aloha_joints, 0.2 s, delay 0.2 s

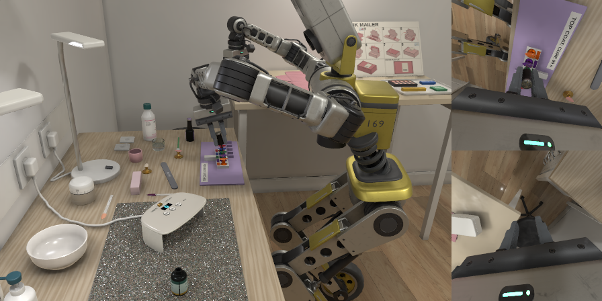R joints 100 72 -73 102 -81 115 -117, 386 -376 918, 0 0 -100, 50 87 0, 35. L joints 117 25 -112 100 126 -79 -12, 380 65 834, -22 -5 -97, 95 22 -23, 18. Torso joints 222. Base. Camera 199 1172 1314, 13 -90 -42, -99 -15 0
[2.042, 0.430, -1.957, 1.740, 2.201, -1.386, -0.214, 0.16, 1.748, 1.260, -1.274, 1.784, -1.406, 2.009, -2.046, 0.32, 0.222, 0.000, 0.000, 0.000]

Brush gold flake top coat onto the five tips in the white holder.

[2.163, 0.417, -1.979, 1.966, 2.017, -1.263, 0.021, 0.00, 1.747, 1.260, -1.274, 1.784, -1.406, 2.008, -2.047, 0.32, 0.223, 0.000, 0.000, 0.000]
